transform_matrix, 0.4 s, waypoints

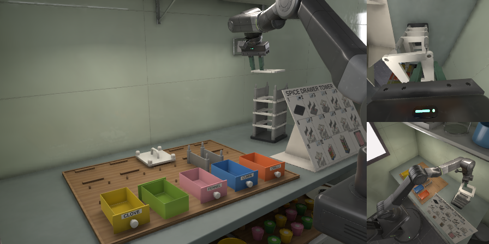R 730 -350 319, 9 -32 -94, 97 25 0, 29. Base. Camera -141 702 410, 79 -57 -24, -59 -80 -3
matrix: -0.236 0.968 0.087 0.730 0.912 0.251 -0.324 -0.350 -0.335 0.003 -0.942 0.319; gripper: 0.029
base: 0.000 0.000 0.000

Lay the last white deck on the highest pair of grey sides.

matrix: -0.181 0.981 0.065 0.729 0.921 0.192 -0.338 -0.384 -0.344 -0.001 -0.939 0.289; gripper: 0.000
